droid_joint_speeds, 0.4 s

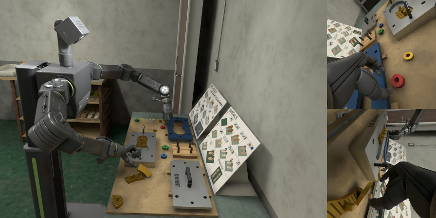R joints 92 75 -141 134 -40 -35 56, 418 -212 79, 74 -12 -66, 28 95 14, 28, tips 12 11 105, 13 67 105, 5 37 63, -8 34 56, -18 33 50. L joints 81 52 -105 67 133 -55 -80, 562 298 64, 0 0 -100, -26 97 0, 38, tips 12 -14 104, 20 -65 105, 5 -65 105, -8 -34 55, -18 -33 50. Torso joints 748. Base. Camera 482 -1164 714, 4 93 -36, 100 -2 6

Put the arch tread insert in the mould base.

[-0.51, -0.07, 0.47, -0.27, -0.19, 0.15, 0.24, 0.67, -0.001, 0.001, 0.000, 0.000, -0.002, 0.000, 0.000, 0.000, 0.000, 0.000, 0.000, 0.000, 0.000, 0.000, 0.000, 0.00, 0.00, 0.00, 0.00, 0.00, 0.00, 0.00, 0.53, 0.000, 0.000, 0.000, 0.000, 0.000, 0.000, 0.000, 0.000, 0.000, 0.000, 0.000, 0.000, 0.000, 0.000, 0.000, 0.000, 0.000, 0.000, 0.000]
